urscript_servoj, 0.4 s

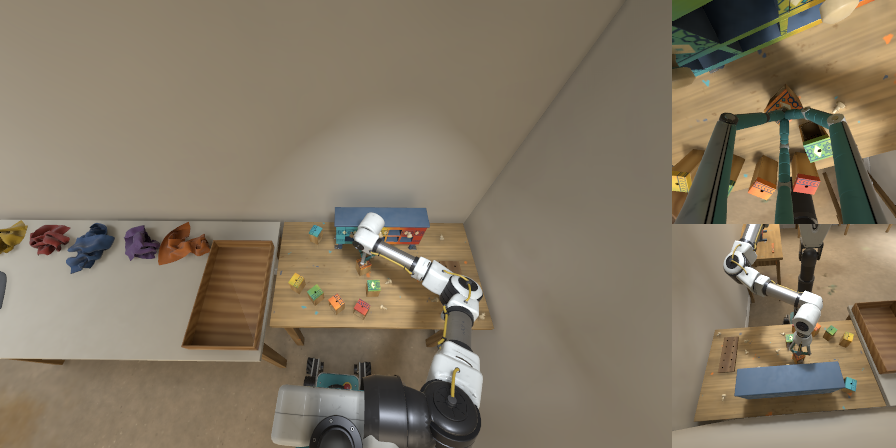R joints 60 28 -78 92 63 -87 -162, 585 -89 924, 1 0 -100, -72 -69 -1, 1, tips 0 -6 198, 6 4 198, -7 4 198. Torso joints 528. Base. Camera 43 -1 2041, 54 4 -84, 8 -100 0
servoj([1.0435, 0.4861, -1.3687, 1.6022, 1.0998, -1.5255, -2.8239])
rq_move(253)
set_thumb([0.000, -0.006, 0.198])
set_index([0.006, 0.004, 0.198])
set_middle([-0.007, 0.004, 0.198])
set_torso([0.528])
set_base([0.000, 0.000, 0.0000])

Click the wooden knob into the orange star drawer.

servoj([1.0292, 0.4737, -1.3796, 1.5671, 1.0917, -1.5027, -2.8391])
rq_move(255)
set_thumb([0.000, -0.002, 0.197])
set_index([0.000, 0.000, 0.196])
set_middle([0.000, 0.000, 0.196])
